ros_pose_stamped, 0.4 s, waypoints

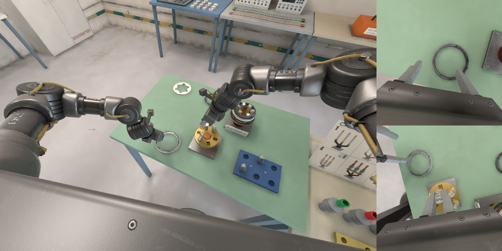R 547 23 190, 11 36 -93, 96 -30 0, 15. L 485 249 95, 42 -1 -91, -18 -98 -7, 84. Base. Camera 122 15 754, 56 11 -82, 19 -98 0
right_pose: {position: {x: 0.5473, y: 0.0230, z: 0.1896}, orientation: {x: -0.790, y: -0.582, z: -0.152, w: 0.114}}
right_gripper: {position: 0.0155}
left_pose: {position: {x: 0.4853, y: 0.2492, z: 0.0947}, orientation: {x: -0.972, y: 0.098, z: -0.212, w: 0.016}}
left_gripper: {position: 0.0837}
base: {forward: 0.0000, left: 0.0000, turn_left: 0.000}

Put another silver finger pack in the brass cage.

right_pose: {position: {x: 0.5500, y: 0.0346, z: 0.1491}, orientation: {x: -0.776, y: -0.601, z: -0.153, w: 0.116}}
right_gripper: {position: 0.0003}
left_pose: {position: {x: 0.4851, y: 0.2486, z: 0.0950}, orientation: {x: -0.972, y: 0.098, z: -0.212, w: 0.016}}
